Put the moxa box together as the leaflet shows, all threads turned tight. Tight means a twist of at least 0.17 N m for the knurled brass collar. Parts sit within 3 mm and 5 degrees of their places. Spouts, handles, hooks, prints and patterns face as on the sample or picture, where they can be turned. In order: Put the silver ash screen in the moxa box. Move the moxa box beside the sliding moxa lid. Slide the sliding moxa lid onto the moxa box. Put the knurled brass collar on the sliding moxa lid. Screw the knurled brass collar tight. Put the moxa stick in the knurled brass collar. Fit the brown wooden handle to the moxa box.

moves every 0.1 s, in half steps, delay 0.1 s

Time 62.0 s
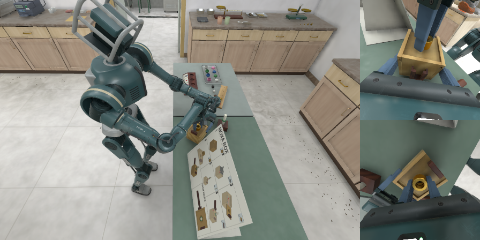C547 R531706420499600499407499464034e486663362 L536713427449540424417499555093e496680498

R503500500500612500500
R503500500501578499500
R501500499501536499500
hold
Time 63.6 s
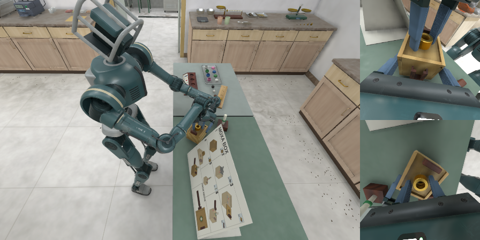C547 R531706420500600499404499472045e486663362 L536713427449540424417499555093e496680498

R500500500500386500500
R500500500500386500500
R500500500500386500500e506484494
R501500501501384499500
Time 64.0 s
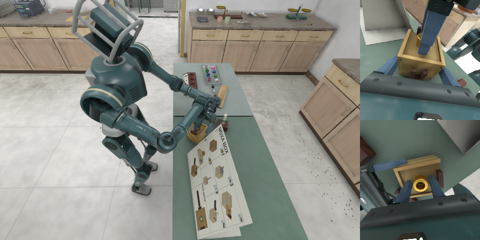C547 R531706420499600499455499411045e488658360 L536713427449540424417499555093e496680498

R501500501501384499500
R500500500499384499500
R500500500499384499500
R500500500500384500500
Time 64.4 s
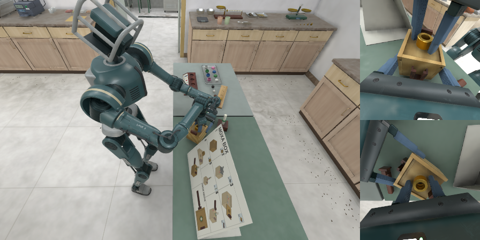C547 R531706420500600499536499407045e489654358 L536713427449540424417499555093e496680498

R500500500500384500500
R500500500500386500500
R500500500500386500500
R503500500500386500500
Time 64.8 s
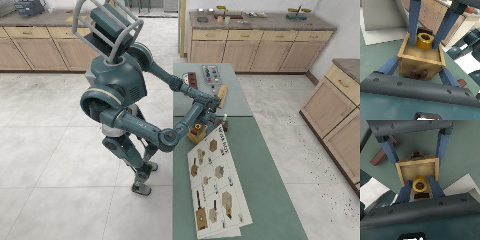C547 R531706420500600499593500463045e490650357 L536713427449540424417499555093e496680498

R501500501500386500500
R500500500500384500500
R500500500501384499500
R500500500500384500500
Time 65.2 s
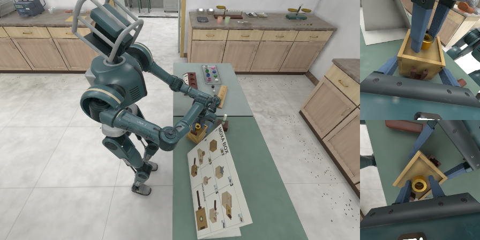C547 R531706420500600499590500543045e491647357 L536713427449540424417499555093e496680498

R500500500500384500500
R501500501500384500500
R500502500500384500500
R499500501500384500500
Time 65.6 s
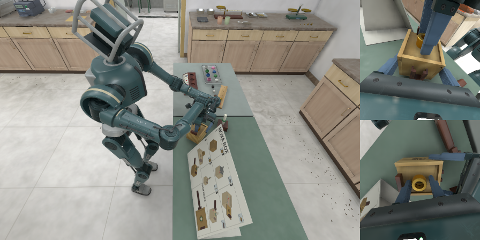C547 R531706420500600500529500596045e491644357 L536713427449540424417499555093e496680498

R500500500501386499500
R500500500501388499500
R500500500499422499500
R500500500499466499500
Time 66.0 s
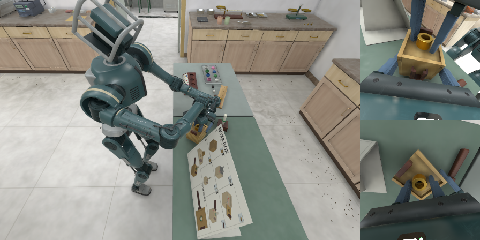C547 R531706420500600500450500586045e492642357 L536713427449540424417499555093e496680498

R501500501500492500500
R501500499500500500486
hold
R500500500
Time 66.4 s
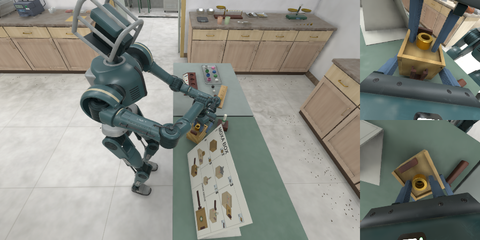C547 R531706420500600500437500578043e492642357 L536713427449540424417499555093e496680498

hold
R500500500500504500500
R500500500501538501496
R500502500501580501500e497514500
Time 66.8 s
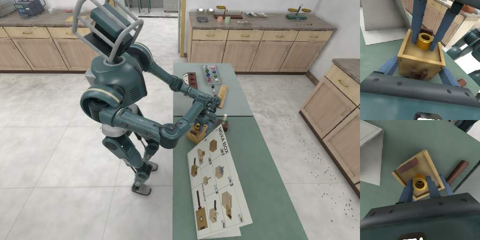C547 R531706420500600500438500578033e492642357 L536713427449540424417499555093e496680498

R500502500500608500500
R500502500499614501500
R501500501501614501500
R501502501501616501500
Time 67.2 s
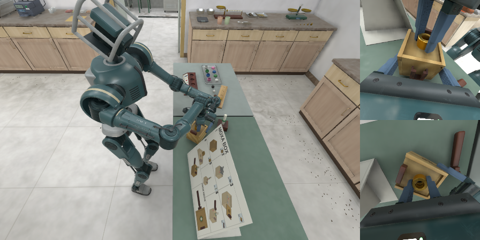C547 R531706420500600499501501600033e491644357 L536713427449540424417499556093e496680498

R500502500501614501500
R500502500501614501500
R500502500501614501500
R501502501500616500500
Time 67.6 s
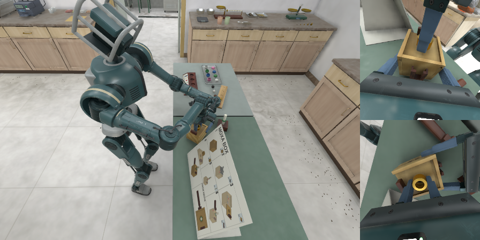C547 R531706420500600499574501567033e491646357 L536713427449540424417499556093e496680498

R501502501501614499500e496520501
R501502501501614499500
R501502501503616500500
R501500501503616500500
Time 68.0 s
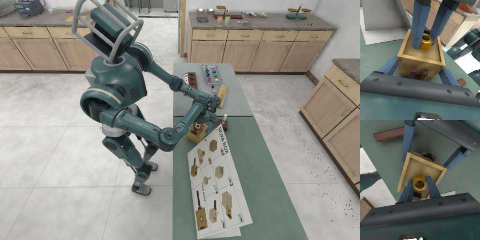C547 R531706420500600499600500491033e490649357 L536713427449540424417499555093e496680498

R503502500503616500500
R503502500501616501500
R503502500500614500500
R503502500501616499500
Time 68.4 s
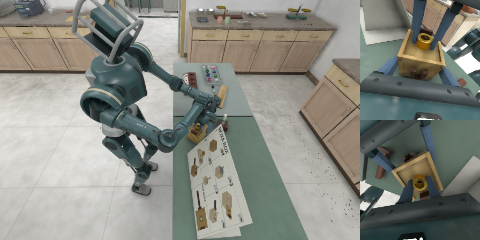C547 R531706420499600499561500421033e489653358 L536713427449540424417499555093e496680498

R503502500501616499500e492526506
R503502500500616500500
R501502499500616500500
R503500497500614500500
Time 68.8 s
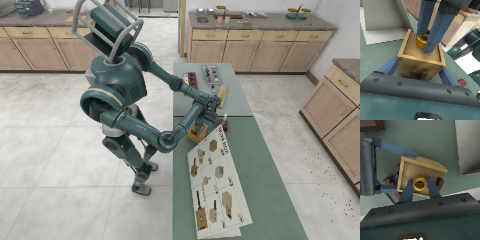C547 R531706420499600499483499402033e488657360 L536713427449540424417499555093e496680498

R503500497500616500500
R503500497500616500500
R501502499499616499500
R501502499500614500500
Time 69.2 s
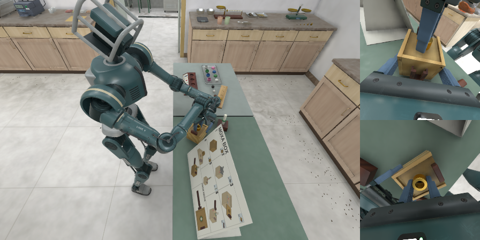C547 R531706420499600500416499446033e486661361 L536713427449540424416499555093e496680498

R503500497500616500500
R503500497500614500500
R501500499500578500500
R501500499500534500500
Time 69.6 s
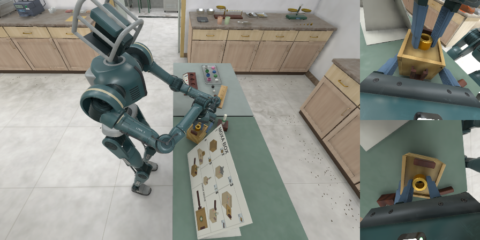C547 R531706420499600500403499525033e485666363 L536713427449540424416499555093e496680498

hold
hold
R501500499499500499512
hold
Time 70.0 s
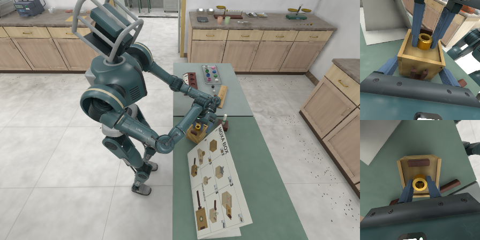C547 R531706420499600500408499540033e484667364 L536713427449540424417499555093e496680498

R500500500500498500500
Re499506504
R501502501500496500500
R500502503500464500500
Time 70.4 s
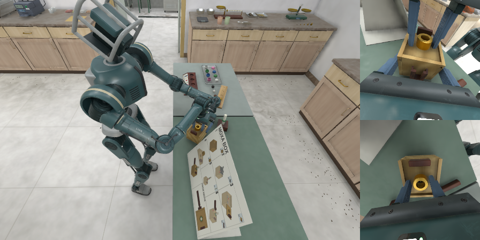C547 R531706420500600500408500539045e484667364 L536713427449540424417499555093e496680498

R500500500500420500500
R500500500500396500500
R500500500500390500500
R500500500500388500500
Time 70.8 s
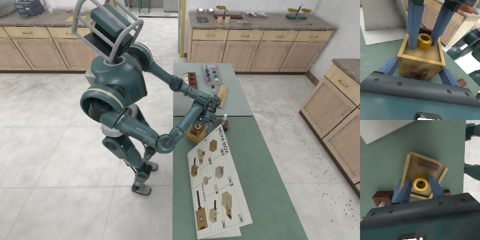C547 R531706420499600500400499494045e485664362 L536713427449540424417499555093e496680498

R500500500500386500500
R500500500499388499500
R500500500501388499500
R500498500501388499500
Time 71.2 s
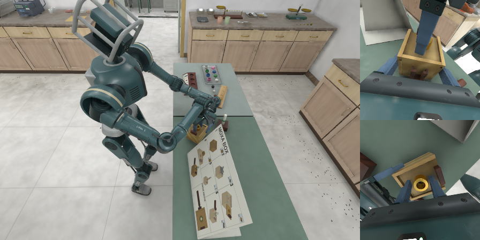C547 R531706420500600499436499423045e487659360 L536713427449540424417499555093e496680498

R501498501500388500500
R501500501500388500500
R500500500500388500500
R500500500500386500500
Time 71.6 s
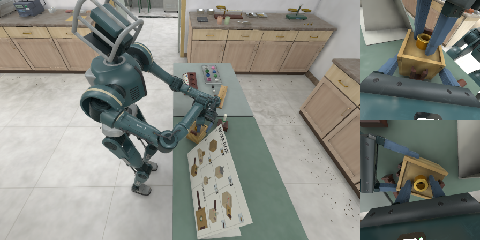C547 R531706420500600499510499401045e489655359 L536713427449540424417499555093e496680498

R500500500500388497500
R500502500501388499500
R500500500500388500500
R501498501500388500500
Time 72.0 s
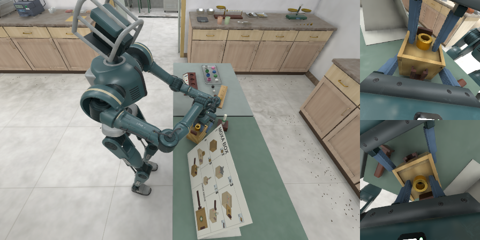C547 R531706420500600500579500439045e490651357 L536713427449540424417499555093e496680498

R501500501500386500500
R500500500500388500500
R500500500500388500500
R500500500501388499500
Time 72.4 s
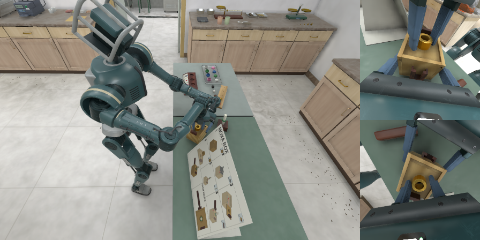C547 R531706420500600500599500515045e490648357 L536713427449540424417499555093e496680498

R500500500500388497500e500496497
R500500500499388499500
R500500500500386500500
R501500501500390500500
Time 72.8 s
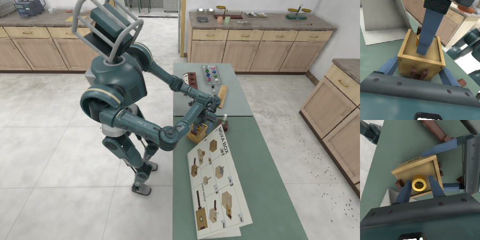C547 R531706420500600500557500582045e491646357 L536713427449540424417499555093e496680498

R500500500500392500500
R500500500500424500500
R500500500500466500500
hold
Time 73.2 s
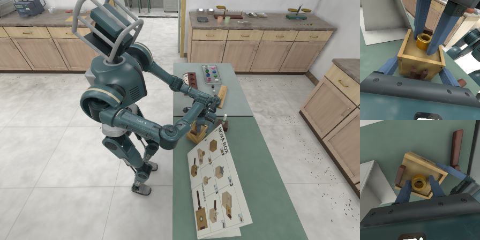C547 R531706420500600500490500599045e491644357 L536713427449540424417499555093e496680498

R500500500500500500485
R500500500500500500500
hold
hold
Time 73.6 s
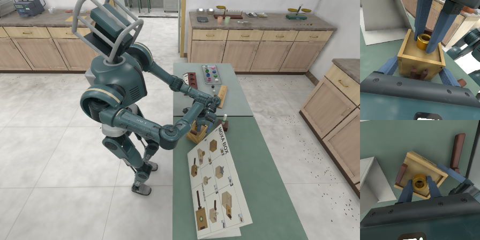C547 R531706420500600500487500599034e491644357 L536713427449540424417499555093e496680498

R500500500500502500500
R500500500500536500496
R501502499500578500500
R503502500500602500500
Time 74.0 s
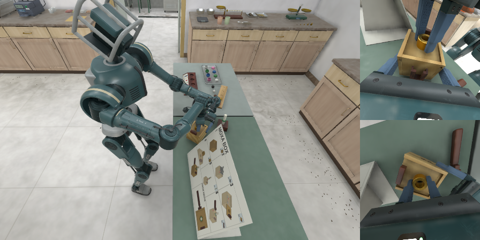C547 R531706420500600500503500600033e491644357 L536713427449540424417499556093e496680498

R500502500501610501500
R500500500501612501500
R500502500501610501500
R501502501500610500500
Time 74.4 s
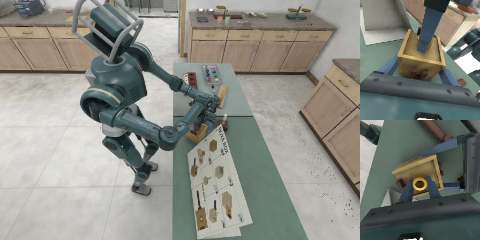C547 R531706420500600500573500568033e491646357 L536713427449540424417499556093e496680498

R501502501500608500500
R501502501501608501500
R501500501501610501500
R501502501501612501500e494522503
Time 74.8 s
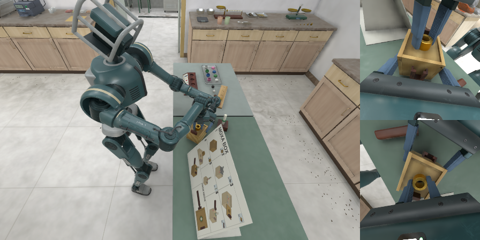C547 R531706420500600499600500497033e490648357 L536713427449540424417499555093e496680498

R501502501500612500500
R501502501501610499500
R501502501503610500500
R503502500503610500500
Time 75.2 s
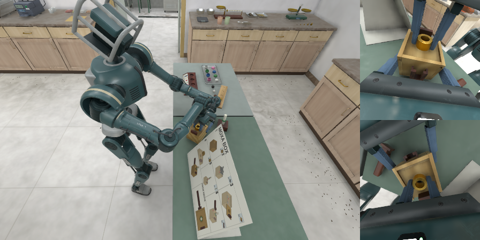C547 R531706420500600499567499426033e490652358 L536713427449540424417499555093e496680498

R503502500501610501500
R503502500501610499500
R503502500501610499500
R501502499501610499500
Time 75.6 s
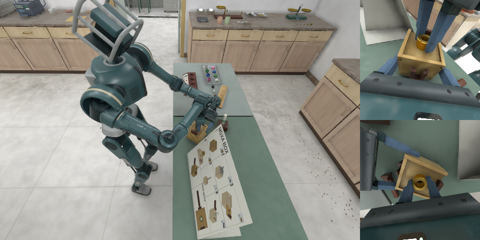C547 R531706420500600499495499400033e489655359 L536713427449540424417499555093e496680498

R501502499501610501500
R503502497501610501500e490526507
R503502497500610500500
R503502497500610500500
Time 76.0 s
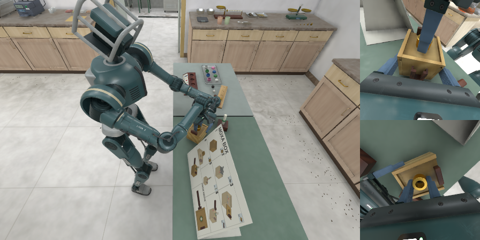C547 R531706420499600500426499433033e487659360 L536713427449540424416499555093e496680498

R501502499500610500500
R501502499500612500500
R501502499500608500500
R501502499500576500500
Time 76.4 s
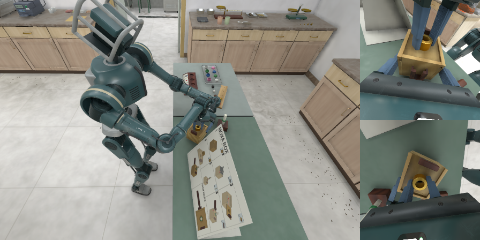C547 R531706420499600500400499505033e486664362 L536713427449540424417499555093e496680498

R503500497499536499500
R501500499500494500500 L501500499500498500500
hold
hold
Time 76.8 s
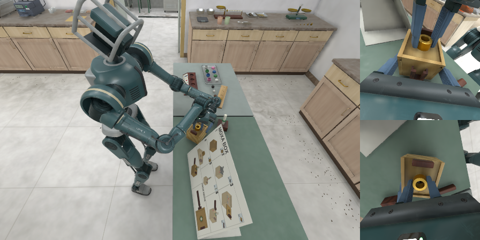C547 R531706420499600500403499523034e485666363 L536713427449540424417499556093e497679498

R499500501500498500500
hold
R500500500500498500511
hold
hold
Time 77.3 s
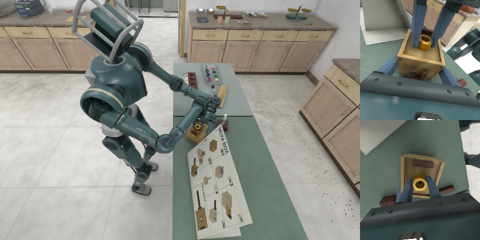C547 R531706420499600500402499521039e485665363 L536713427449540424417499555093e496680498

hold
R500500500500496500500
R500500500500476500500
R500500500500456500500
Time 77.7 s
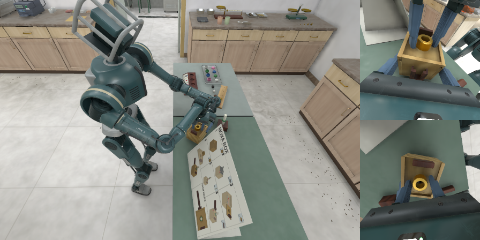C547 R531706420499600500402499519045e485665363 L536713427449540424417499555093e496680498

R500500500500446500500
R501500499500446500500
R501502499500446500500
R501500499500444500500
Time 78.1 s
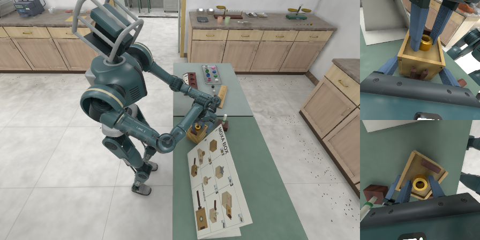C547 R531706420499600500402499481045e486663362 L536713427449540424417499555093e496680498

R500500500500444500500
R500500500501450499500
R500502500501470499500
R500500500
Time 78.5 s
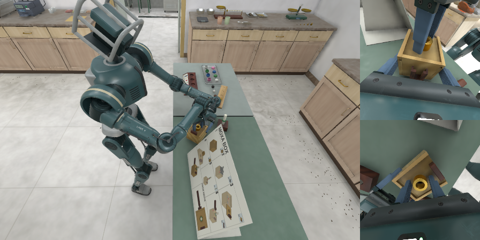C547 R531706420499600500416499446045e487661361 L536713427449540424417499555093e496680498

hold
R500498500500500500486
hold
R500500500
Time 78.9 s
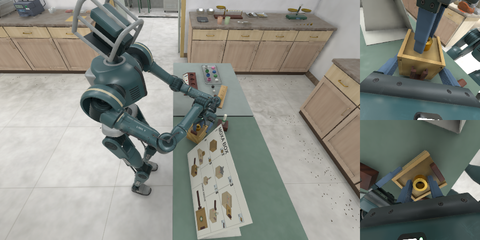C547 R531706420499600500417499445036e487660360 L536713427449540424417499555093e496680498

hold
R500500500500504500500
R501500501500518500495
R501500501500530500500
R501500501500538500500
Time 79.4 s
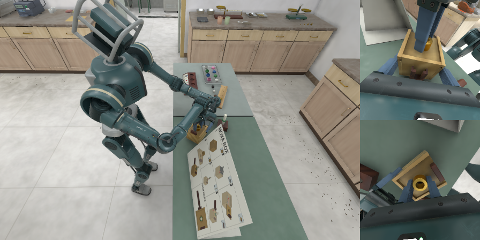C547 R531706420499600500414499448034e487661360 L536713427449540424417499556093e496680498

R503500500500538500500
R503500503500532500500
R503500503500526500500
R503502503500518500500
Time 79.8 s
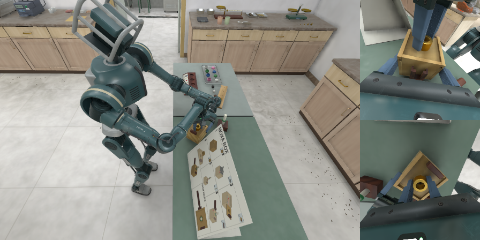C547 R531706420499600499405499468034e486662361 L536713428448540425418499557093e497679498

hold
hold
R501502501500508500511 L500500494500494500517
hold
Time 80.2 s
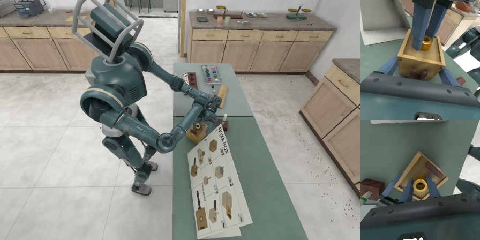C547 R531706420499600499404499472033e486662361 L536713428447540425418499558093e497679497

L500502497
hold
R500496500 L503500503
R500486500 L507494510
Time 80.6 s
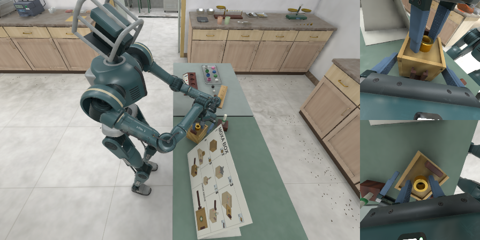C547 R531707420499600499403499475044e486662362 L536713427449540424417499556110e496680498

R500472500 L513488521
R497454492501500499500e508470483 L523478536504498501500
R490444479500500494500e508454460 L528470549510496501460
R476448450498500490500e490464432 L521466548520490502460
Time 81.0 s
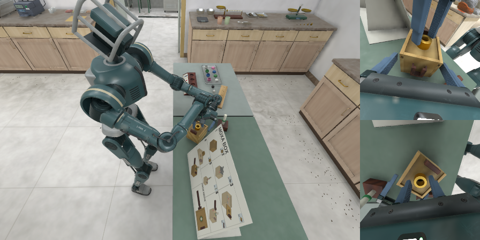C547 R531701420499600500403499475044e487659361 L539711431449541424417498555110e498678500

R463464426498500487500e471470409 L508466535527484504460
R456476410498500484500e456472396 L498470526530480504460
R453488408498500484500e443482398 L495472520530478504460
R453500408498500484500 L493476519530476504460
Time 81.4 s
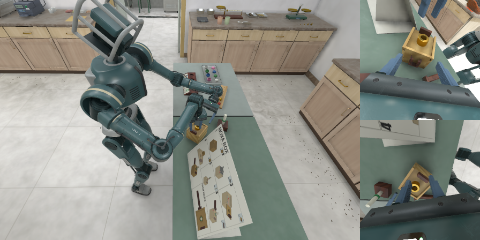C547 R525693406509600499403508475044e483652343 L541704439456552427412488545083e497677509

R454512409498500484500 L499476516528476502466
R454524409497500483500 L506478514528476502500
R456532413497500483500 L513478510527474501500
R460534423497500486500 L517482508527472501500
